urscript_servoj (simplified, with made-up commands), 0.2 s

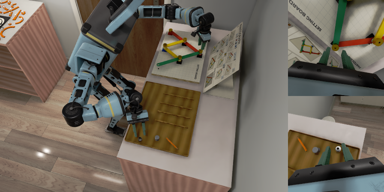R joints 108 89 -80 131 52 -98 103, 415 -510 73, 27 -53 -80, -89 -46 1, 36. L joints 113 26 -62 70 -106 109 -108, 629 209 112, 0 0 -100, -54 84 0, 37. Torso joints 346. Base. Camera 652 -1076 1239, -20 56 -80, 96 28 -4
right: servoj([1.8767, 1.5447, -1.3894, 2.2863, 0.9115, -1.7042, 1.7996])
right: rq_move(172)
left: servoj([1.9671, 0.4504, -1.0824, 1.2195, -1.8552, 1.9089, -1.8881])
left: rq_move(170)
set_torso([0.346])
set_base([0.000, 0.000, 0.0000])

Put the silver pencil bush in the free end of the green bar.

right: servoj([1.8532, 1.5280, -1.4081, 2.3049, 0.8384, -1.7280, 1.8530])
set_base([0.000, 0.000, 0.0002])
